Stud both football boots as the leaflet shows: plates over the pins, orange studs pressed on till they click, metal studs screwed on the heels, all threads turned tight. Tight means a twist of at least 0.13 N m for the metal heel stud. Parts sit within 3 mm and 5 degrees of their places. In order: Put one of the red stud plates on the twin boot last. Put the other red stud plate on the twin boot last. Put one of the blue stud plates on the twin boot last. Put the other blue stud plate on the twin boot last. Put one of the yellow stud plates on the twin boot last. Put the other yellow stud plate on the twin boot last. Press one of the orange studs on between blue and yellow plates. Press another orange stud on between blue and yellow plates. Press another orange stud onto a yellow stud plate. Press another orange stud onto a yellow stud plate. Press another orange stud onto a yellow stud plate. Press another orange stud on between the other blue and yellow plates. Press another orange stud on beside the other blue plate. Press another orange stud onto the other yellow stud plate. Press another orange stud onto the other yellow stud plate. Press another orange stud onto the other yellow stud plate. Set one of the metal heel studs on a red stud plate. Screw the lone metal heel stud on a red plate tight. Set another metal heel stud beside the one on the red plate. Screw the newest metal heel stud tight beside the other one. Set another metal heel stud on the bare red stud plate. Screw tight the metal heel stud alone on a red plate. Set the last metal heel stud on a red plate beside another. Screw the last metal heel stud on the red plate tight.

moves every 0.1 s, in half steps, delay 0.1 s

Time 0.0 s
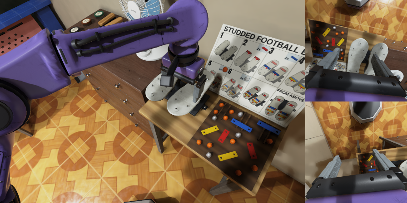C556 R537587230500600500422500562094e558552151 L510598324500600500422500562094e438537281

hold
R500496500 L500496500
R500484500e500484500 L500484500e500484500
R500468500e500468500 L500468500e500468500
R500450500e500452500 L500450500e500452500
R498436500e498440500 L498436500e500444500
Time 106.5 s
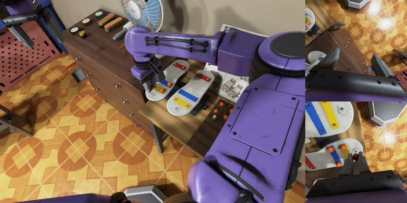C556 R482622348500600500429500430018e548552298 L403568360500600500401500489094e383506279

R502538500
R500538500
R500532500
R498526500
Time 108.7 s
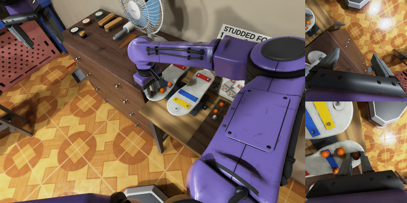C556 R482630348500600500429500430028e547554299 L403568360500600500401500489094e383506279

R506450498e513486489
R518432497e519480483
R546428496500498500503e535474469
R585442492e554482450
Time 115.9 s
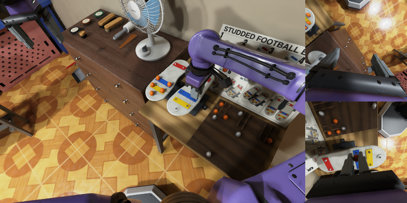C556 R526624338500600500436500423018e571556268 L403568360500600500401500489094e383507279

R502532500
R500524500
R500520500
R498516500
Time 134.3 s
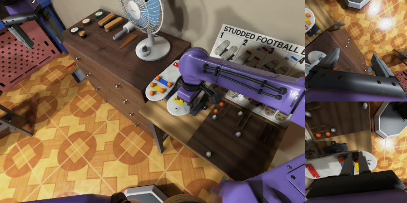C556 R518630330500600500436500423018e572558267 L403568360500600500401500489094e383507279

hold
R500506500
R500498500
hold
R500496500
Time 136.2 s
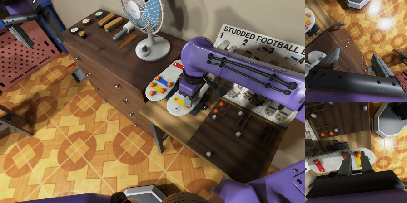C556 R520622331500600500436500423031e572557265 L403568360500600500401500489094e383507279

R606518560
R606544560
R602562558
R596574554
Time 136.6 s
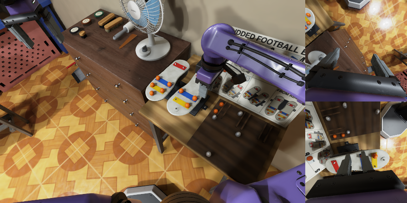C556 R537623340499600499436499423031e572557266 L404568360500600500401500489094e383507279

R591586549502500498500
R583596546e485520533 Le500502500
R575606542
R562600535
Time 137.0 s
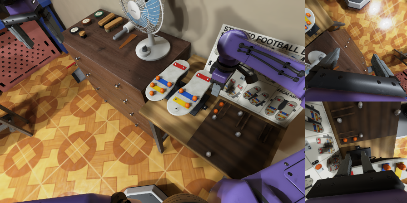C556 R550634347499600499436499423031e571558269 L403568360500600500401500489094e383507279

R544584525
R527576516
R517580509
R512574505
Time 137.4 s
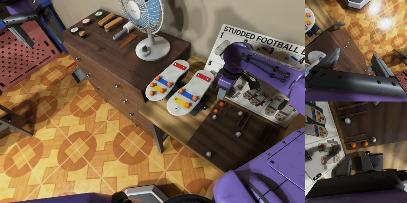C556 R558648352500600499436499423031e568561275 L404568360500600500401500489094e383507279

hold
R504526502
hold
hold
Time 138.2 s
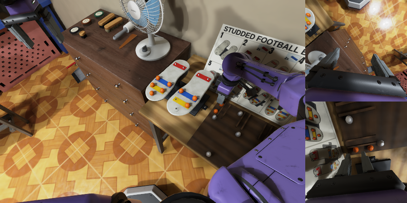C556 R560658353500600500436500423031e565564279 L404568360500600500401500489094e383507279

R500540500
R500536500
R500530498
R500520500
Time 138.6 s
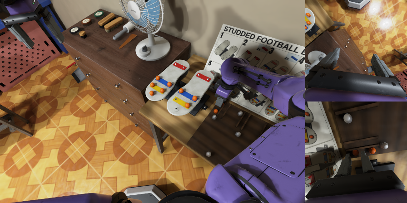C556 R560665353500600500436500423031e563567282 L404568360500600500401500489094e383507279

hold
hold
R500500500500500500469
hold
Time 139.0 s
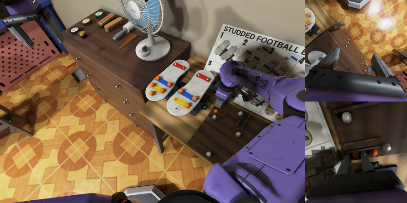C556 R560667353500600500436500423031e563567282 L404568360500600500401500489094e383507279

hold
hold
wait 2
R500482500
R500462500
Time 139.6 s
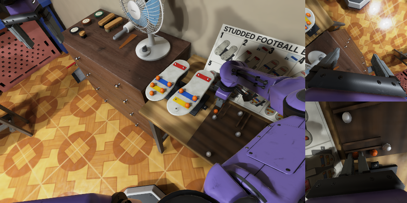C556 R560667353500600500436500423017e563567282 L404568360500600500401500489094e383507279

R498436498
R494416498e523476468
R490394497
R482378497
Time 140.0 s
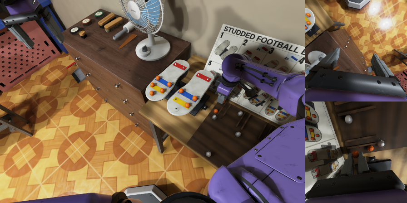C556 R559655353500600500436500423017e566563277 L404568360500600500401500489094e383507279

R472370494
R459370491
R443378486
R427386482
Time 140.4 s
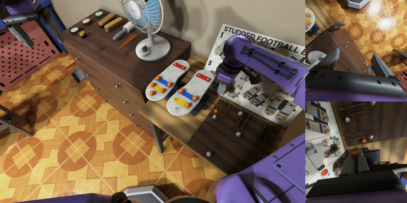C556 R555637352500600501436501423017e569559273 L404568360500600500401500489094e383507279

R407402479
R393420478
R380442475e493488515
R372460474e488494525
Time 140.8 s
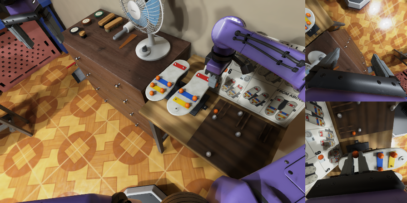C556 R541622349500600501436501423017e570556271 L404568360500600500401500489094e383507279

R366480472e484490531
R368494472e479488539
R388504475e479490537
R411510479e479498535
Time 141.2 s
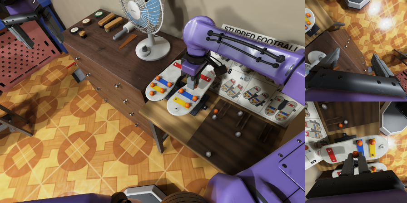C556 R518619344501600500436501423017e567553277 L404568360500600500401500489094e383507279

R419516482
R421520482
R437518487
hold
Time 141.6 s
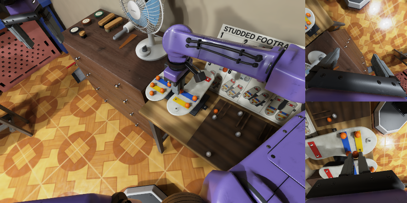C556 R506621342500600500436500423017e563553282 L404568360500600500401500489094e383507279

R484504497
hold
hold
hold
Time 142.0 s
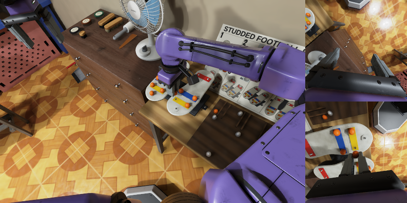C556 R504622341500600500436500423017e563553283 L404568360500600500401500489094e383507279

R502514496
R504528494
R506538494
R504538496
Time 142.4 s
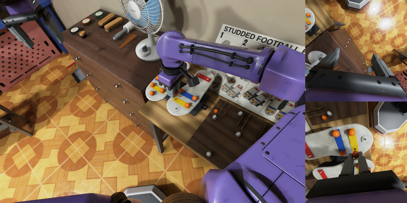C556 R504624341500600500436500423017e563554283 L403568360500600500401500489094e383507279

R502532498
R500526500
R500520500
R500518500
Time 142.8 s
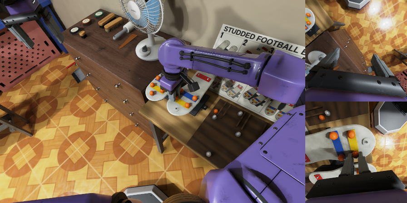C556 R505630341500600500436500423017e563555283 L404568360500600500401500489094e383507279

R500514500
R500514500
hold
R500512500
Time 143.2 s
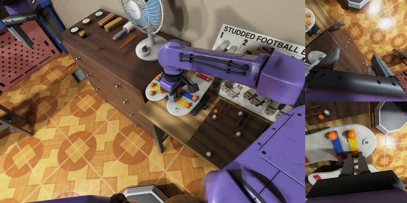C556 R505631341500600500436501423017e562555283 L403568359500600500401500489094e383507279

R500504500
R500498500
R500496500
hold
hold
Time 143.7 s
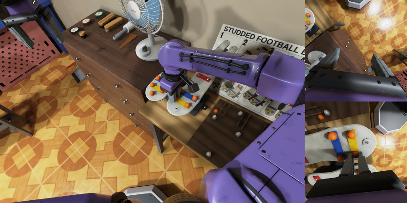C556 R505631341500600500436500423017e563555283 L404568360500600500401500489094e383507279

hold
R500496500500500500511
hold
hold
hold
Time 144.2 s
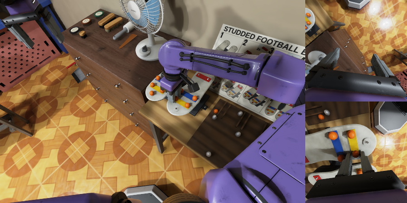C556 R505630341500600500436500423028e563555283 L404568360500600500401500489094e383507279

R500490498
R500472500
R504448500
R514426501
R542420501500498500497e521488467
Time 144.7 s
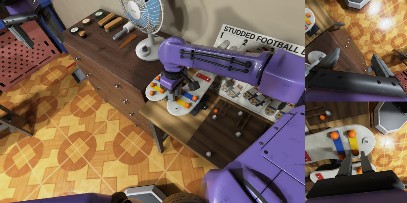C556 R505625341500600500436500423028e563553282 L404568360500600500401500489094e383507279

R580430504e530498452
R614458507500496500500e537512439
R636488508
R640522509500496498500
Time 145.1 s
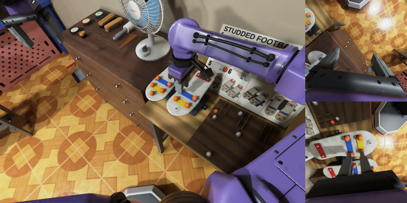C556 R517615342499600500437500422025e569554273 L403568360500600500401500489094e383507279

R636550508500496498500
R622576507500494498500
R608598506
R590616505500494498500
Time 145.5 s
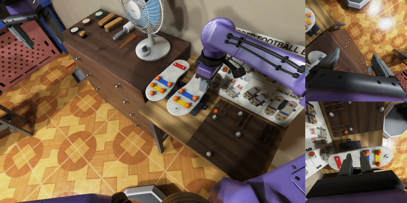C556 R536621343500600500439500421025e571556267 L404568360500600500401500489094e383507279

R570630503
R550624502500496498500
R532604502
R518588501502496500500
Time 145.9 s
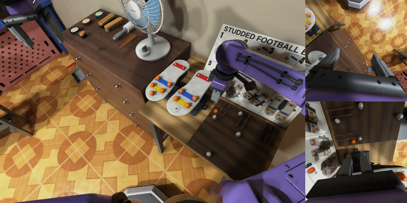C556 R549640343500600499441499420025e571559267 L404568360500600500401500489094e383507279

R510590501
R506582498
R502556500
hold
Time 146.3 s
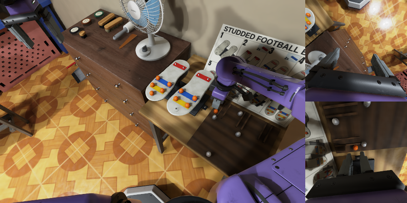C556 R551656344500600500442500418025e569562272 L404568360500600500401500489094e383507279

hold
hold
hold
R500500500
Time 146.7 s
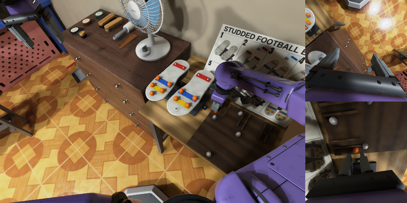C556 R551658344500600500442500418025e569562272 L404568360500600500401500489094e383507279

R500504500
R500514500
R500526500
R500536500e493516510
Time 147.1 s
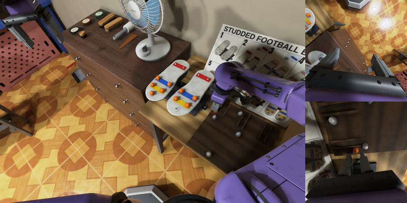C556 R551660344500600500442500419025e569562273 L404568360500600500401500489094e383507279

R500540500
R500538500
R500530500
R500520500
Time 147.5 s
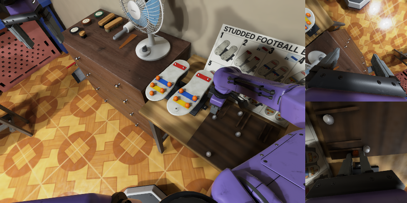C556 R551665344500600500442500418025e568564275 L404568360500600500401500489094e383507279

hold
hold
R500500500500500498475
hold
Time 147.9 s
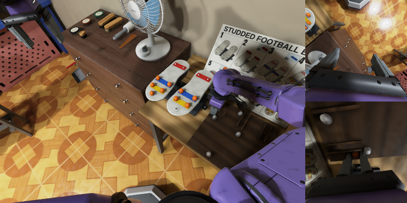C556 R551667344500600500442500419017e567565276 L404568360500600500401500489094e383507279

hold
R500500500500500500500
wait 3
R500482500
R500460500
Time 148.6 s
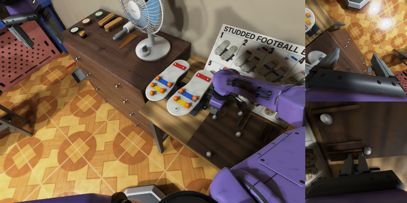C556 R551667344500600500442500419017e567565276 L404568360500600500401500489094e383507279

R498432500
R496408498
R490386495
R483370493
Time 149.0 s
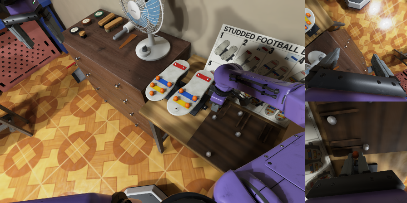C556 R551659344500600501442501418017e569563272 L404568360500600500401500489094e383507279

R469364490
R457364487
R439372481
R422382476
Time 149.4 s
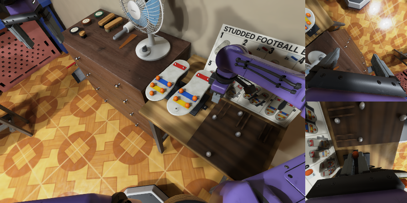C556 R547638343500600501442501419017e572559266 L404568360500600500401500489094e383507279

R400404470
R382426465
R371454462
R367476460e485492541
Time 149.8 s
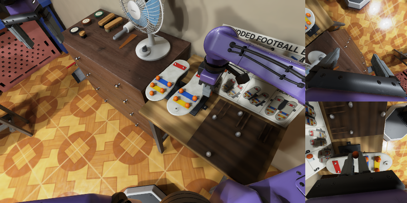C556 R531620338501600501442501419017e572556266 L404568360500600500401500489094e383507279

R386494463
R408506471
R416516473
R418522476
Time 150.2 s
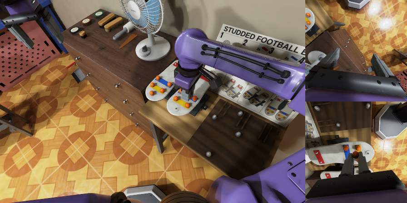C556 R514619333501600500442501419017e569555272 L403568360500600500401500489094e383507279

R435520479
hold
hold
hold
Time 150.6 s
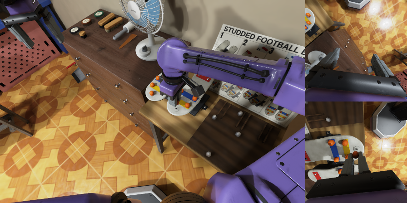C556 R504622330501600500442501418017e567554276 L403568360500600500401500489094e383507279

hold
hold
R500514498
R502530496
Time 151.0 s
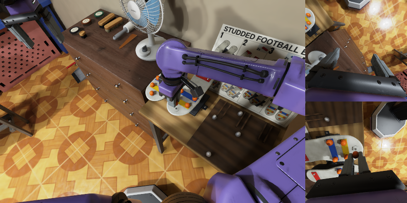C556 R504622330500600500442500418017e567554276 L404568360500600500401500489094e383507279

R504538496
R504538498
R502532500
R500526500
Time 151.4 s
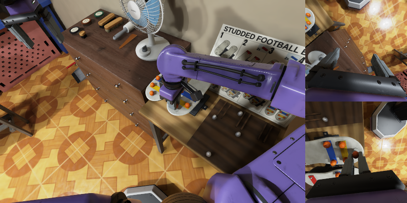C556 R504628329500600500442500419017e567556276 L404568360500600500401500489094e383507279

R498520500
R498516498
R500514498
R500514500
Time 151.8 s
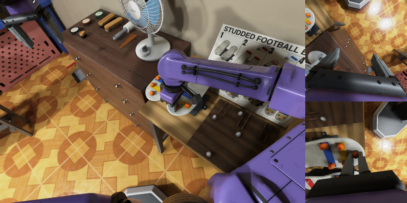C556 R504631329500600500442500418017e567556277 L403568360500600500401500489094e383507279

hold
R500512500
R500504500
R500498500
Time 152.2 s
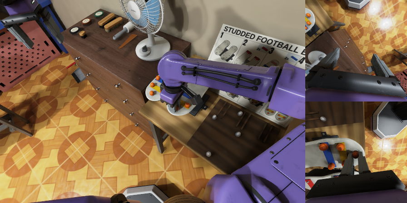C556 R504631329501600501442501419017e567556277 L404568359500600500401500489094e383507279

R500496500
hold
hold
hold
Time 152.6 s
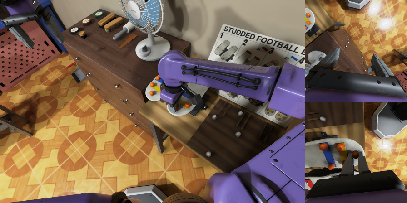C556 R504631329500600500442500419017e567556277 L404568360500600500401500489094e383507279

R500496500500500500511
hold
hold
hold
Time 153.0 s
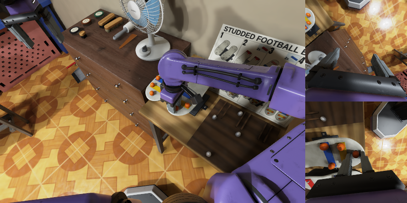C556 R504630329500600500442500419028e567556277 L403568360500600500401500489094e383507279

R500492498
R500474500
R504450500500498500500
R512428501500494500500
R538426503500484500503
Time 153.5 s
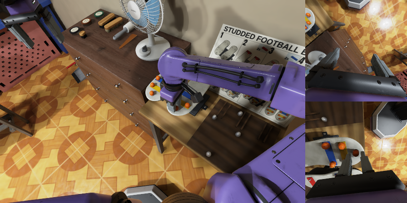C556 R505627329500600500442500418028e567555276 L404568360500600500401500489094e383507279

R576440508500472500500
R609468512500460500500
R629498516498452500500
R633530516498446500500
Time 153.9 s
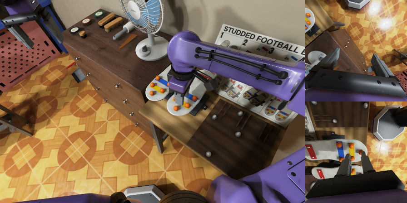C556 R516617331500600501456501410031e572555266 L403568360500600500401500489094e383507279

R627554516500442500500
R615576515500440498500
R603592512500438498500
R589608511500440498500
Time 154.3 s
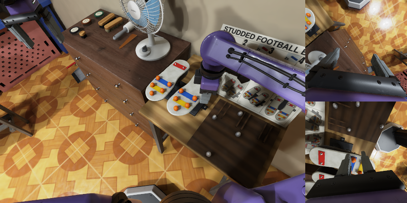C556 R536625333499600500485500401031e574558259 L404568360500600500401500489094e383507279

R574622508502442498500
R554616506502452498500
R534598505502464498500
R520584504502474498500
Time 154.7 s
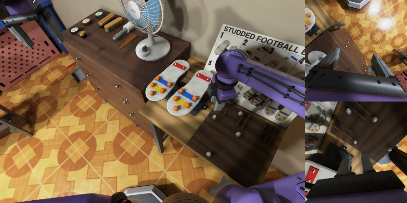C556 R547643334500600499515499401031e574560261 L404568360500600500401500489094e383507279

R510586501502480500500e490514525
R506578500502484500500e490514523
R504554500e493514517
R502526500
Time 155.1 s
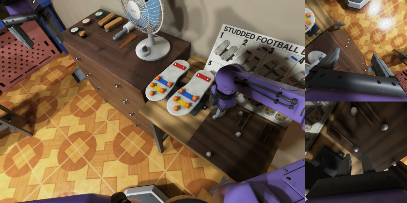C556 R549655335500600500525500403031e573561264 L403568360500600500401500489094e383507279

hold
hold
hold
R498514500
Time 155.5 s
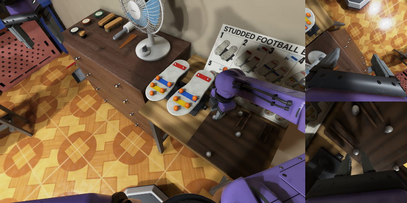C556 R550658335500600500527500404031e572562265 L404568360500600500401500489094e383507279

R498528500
R500540500
R500540500
R500536500
